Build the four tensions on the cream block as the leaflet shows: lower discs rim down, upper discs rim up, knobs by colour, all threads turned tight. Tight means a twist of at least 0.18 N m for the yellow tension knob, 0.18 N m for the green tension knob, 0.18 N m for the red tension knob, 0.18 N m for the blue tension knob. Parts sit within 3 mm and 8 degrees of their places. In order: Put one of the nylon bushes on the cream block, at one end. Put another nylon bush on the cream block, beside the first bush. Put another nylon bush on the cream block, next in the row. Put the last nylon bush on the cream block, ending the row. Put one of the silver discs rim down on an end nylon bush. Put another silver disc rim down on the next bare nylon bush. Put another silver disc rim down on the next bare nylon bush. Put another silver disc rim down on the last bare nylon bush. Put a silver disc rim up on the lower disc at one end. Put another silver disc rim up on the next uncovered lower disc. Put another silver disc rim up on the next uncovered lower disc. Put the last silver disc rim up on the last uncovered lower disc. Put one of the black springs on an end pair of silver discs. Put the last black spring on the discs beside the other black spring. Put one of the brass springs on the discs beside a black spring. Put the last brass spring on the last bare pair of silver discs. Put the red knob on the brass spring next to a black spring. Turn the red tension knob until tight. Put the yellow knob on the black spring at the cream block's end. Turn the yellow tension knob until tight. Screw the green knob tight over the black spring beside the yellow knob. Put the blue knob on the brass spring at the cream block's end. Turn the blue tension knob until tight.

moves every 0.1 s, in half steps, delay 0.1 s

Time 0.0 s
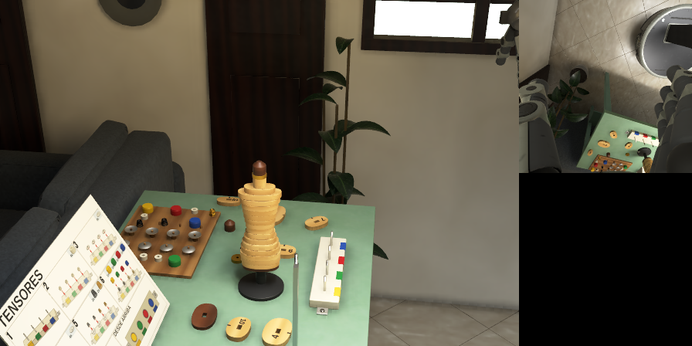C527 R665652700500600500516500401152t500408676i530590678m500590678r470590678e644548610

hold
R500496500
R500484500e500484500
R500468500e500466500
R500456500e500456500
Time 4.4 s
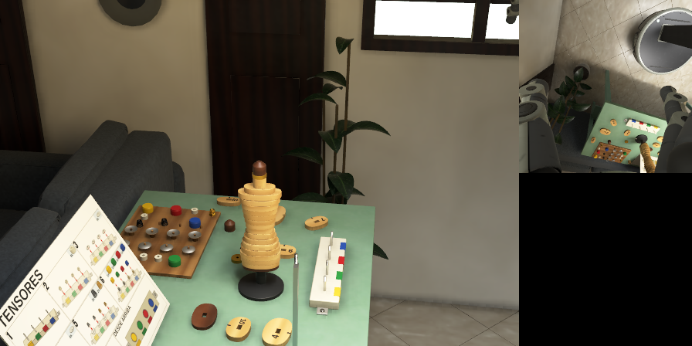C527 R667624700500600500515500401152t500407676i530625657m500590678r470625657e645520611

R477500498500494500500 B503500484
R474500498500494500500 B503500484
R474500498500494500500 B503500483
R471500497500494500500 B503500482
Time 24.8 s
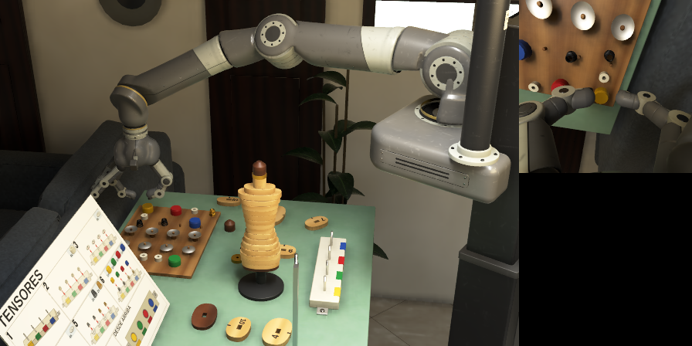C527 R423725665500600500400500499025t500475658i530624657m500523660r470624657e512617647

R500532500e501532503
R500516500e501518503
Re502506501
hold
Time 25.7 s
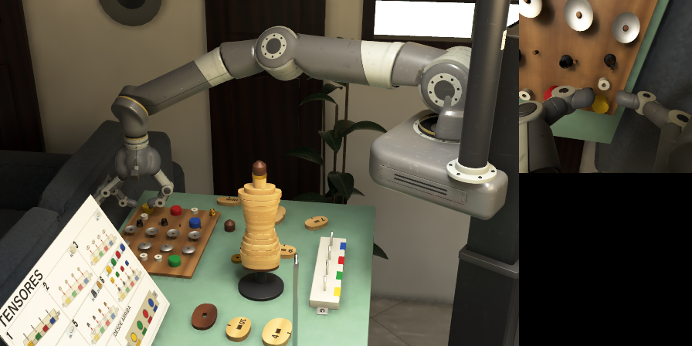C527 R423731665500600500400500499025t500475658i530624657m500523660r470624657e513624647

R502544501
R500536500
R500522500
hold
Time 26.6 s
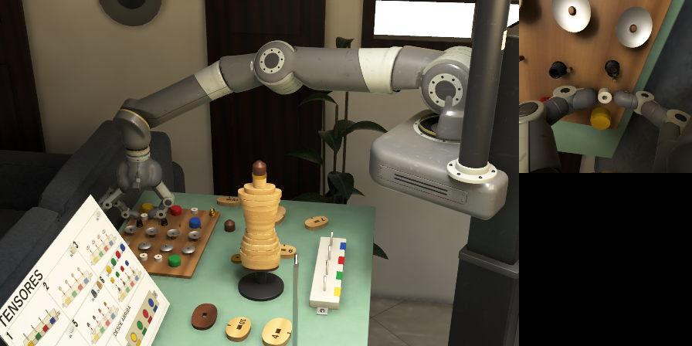C527 R423739665500600500400500499020t500477658i530624657m500520660r470624657e512632645

Rt500503500m500496500
Rt500503500m500496500
Rt500498500m500496500
Rt500500499i500500501m500499500r500500501
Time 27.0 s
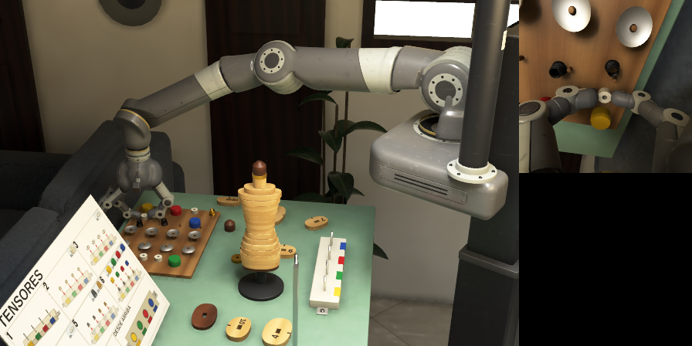C527 R423739665500600500400500499014t500479658i530624657m500517660r470624657e512631645

Rt500502499i500496503m500497498r500496503
Ri500493506m500497498r500493506
Rt500504499i500493506m500496498r500493506
Ri500492506r500492506
Ri500492506r500492506
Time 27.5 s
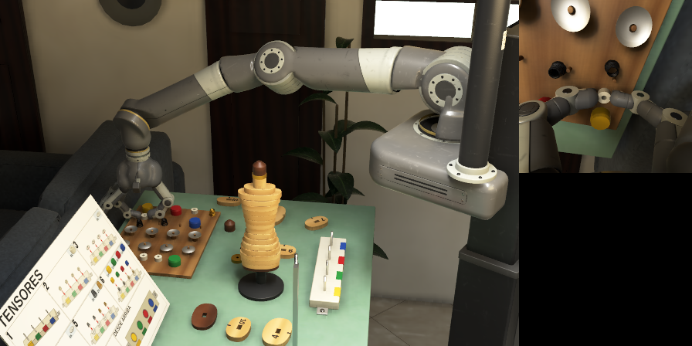C527 R423739665500600500400500499013t500479657i530619661m500516659r470619661e512632645

Ri500492506r500492506
Ri500492505r500492505
Ri500492505r500492505
R501496498i500492505r500492505e498494499
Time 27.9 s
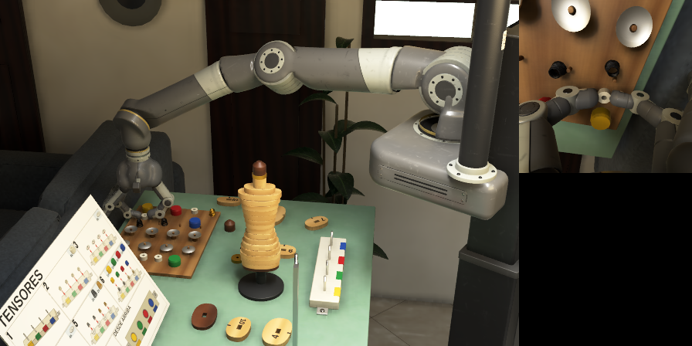C527 R423739665500600500400500499013t500479657i530610668m500515659r470610668e512632645

R501482498i500493504r500493504e498480499
R500466500e500468500
R500454500e500456500
R500446500e499446502
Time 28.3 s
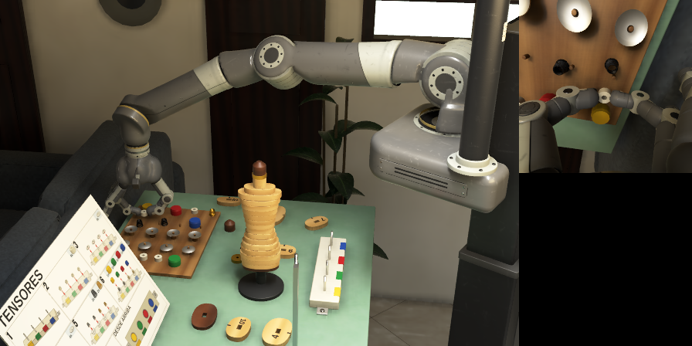C527 R423735665500600500400500499012t500480657i530602673m500515659r470602673e512627645

R500444500e501446503
R502450501e501452503
R502454501e500456500
R500456500e500458500
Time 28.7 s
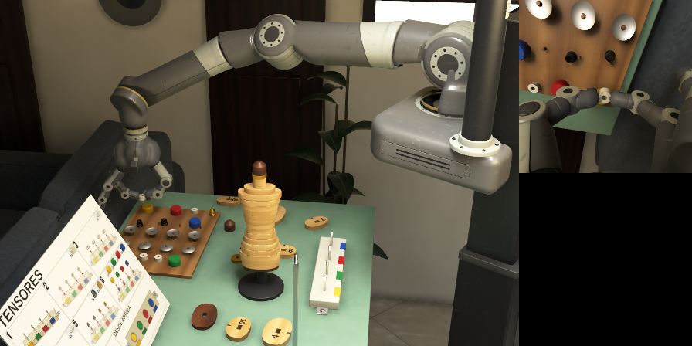C527 R423724665500600500400500499012t500480657i530601673m500515659r470601673e512616646

R500458500e499460497
R500458500e499458497
R500458500e500458500
R500462500e500464500
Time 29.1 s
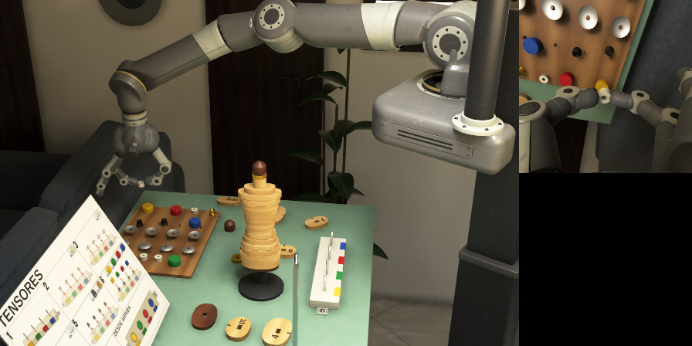C527 R423714665500600500400500499012t500480657i530601673m500515659r470601673e512606646

R502476501e497476497
R500490500
R501500498
hold
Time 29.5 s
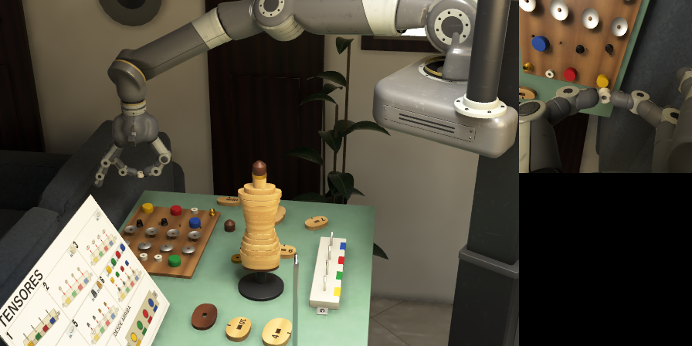C527 R423708665500600500400500499012t500480657i530601673m500515659r470601673e512600645

hold
hold
R513498498500494500500
R531498496500488500500
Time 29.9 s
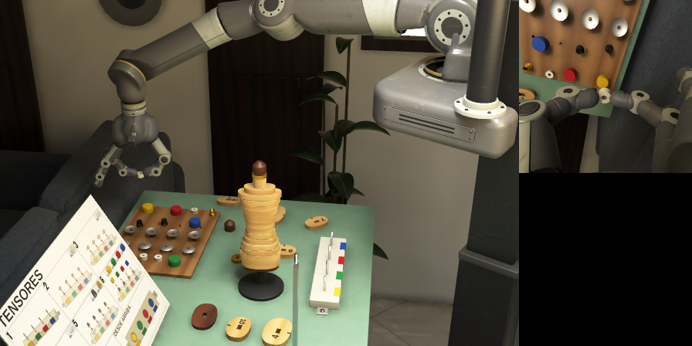C527 R423708665500600500400500499012t500480657i530601673m500515659r470601673e512600645

R551496495498480499500
R565498491498474499500
R576498489500470500500
R588496487500468500500
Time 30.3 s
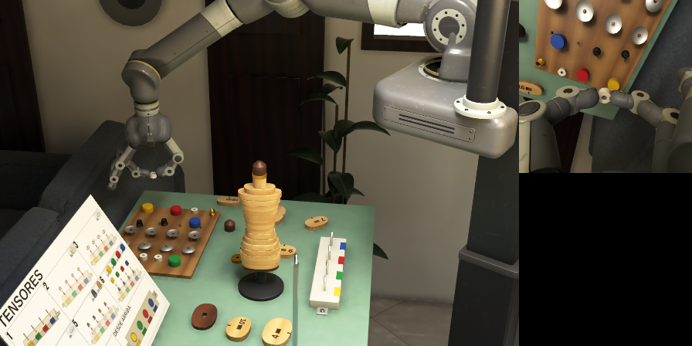C527 R433708663500600500401500484012t500480657i530601673m500515659r470601673e517587655

R592496486498466499500
R594498487499466497500e543448539
R593500485499466497500e543454535
R591500484499464497500e538454524
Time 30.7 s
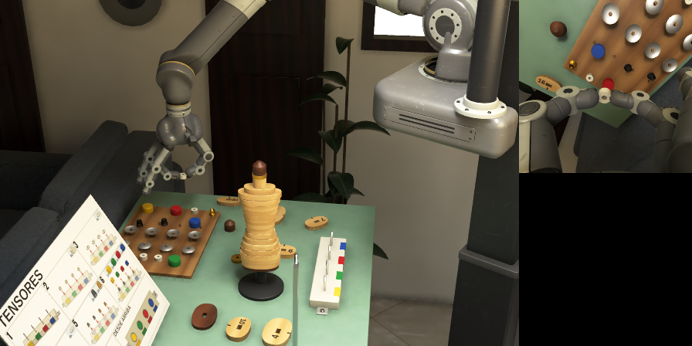C527 R453708661499600500409499459012t500480657i530601673m500515659r470601673e527572664

R593498484501464498500e537456520
R593498485501466498500
R593498483499466497500
R592498482498464499500
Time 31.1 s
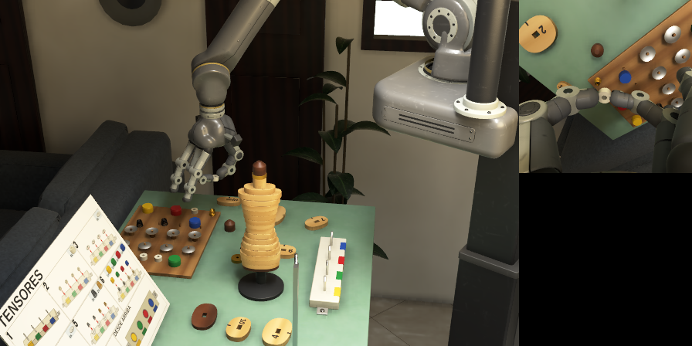C527 R473708657499600500423500436012t500480657i530601673m500515659r470601673e535562669

R592500480498464499500
R594500476499466497500
R594500474501466498500e518466496
R596500471500466500500
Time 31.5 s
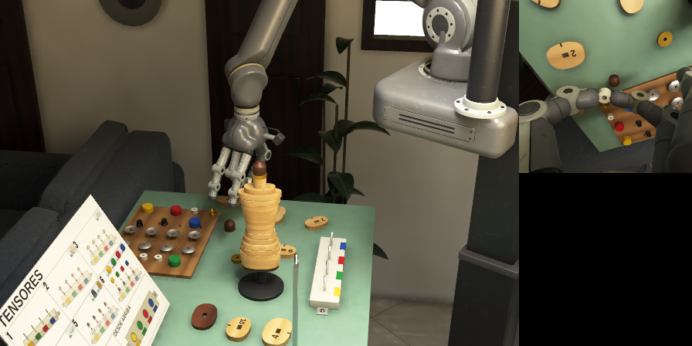C527 R494708653500600500444499417012t500480657i530601673m500515659r470601673e542553670

R596500464500468500500
R592502457501468498500
R583504451501472498500
R576506449499478497500e491496490
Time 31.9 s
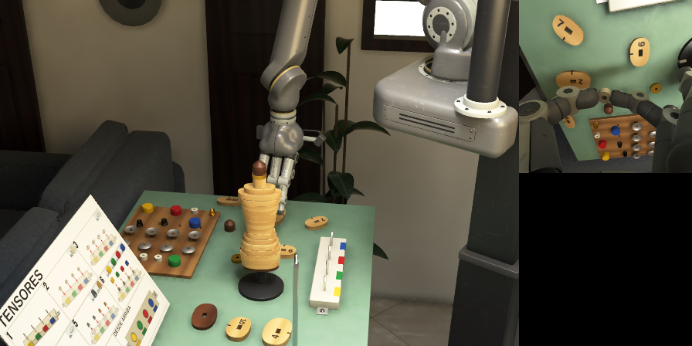C527 R515708645499600500467500406012t500480657i530601673m500515659r470601673e542545665

R574508442499484497500
R566508428501488498500
R555510418
R541514409500504500500
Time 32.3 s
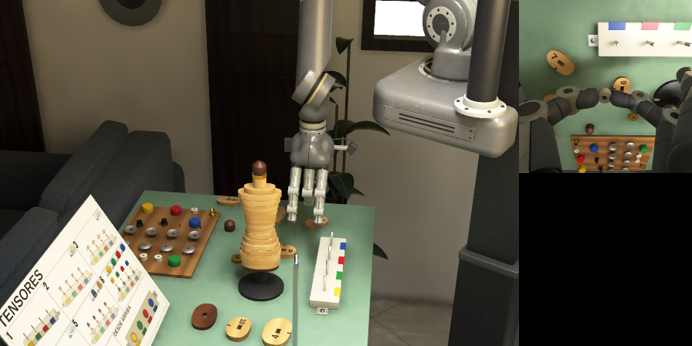C527 R531709631501600500480500402012t500480657i530601673m500515659r470601673e542548667

R528516404499516502500
R516518404500524500500
R506518407500530500500
R500518413500534500500
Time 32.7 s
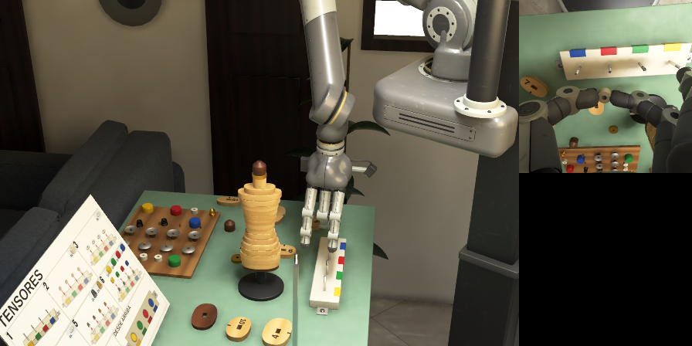C527 R538713610500600500470500405012t500480657i530601673m500515659r470601673e535565670

R495518420500536500500
R491520425498534499500
R488522432497532501500
R488522440499532502500
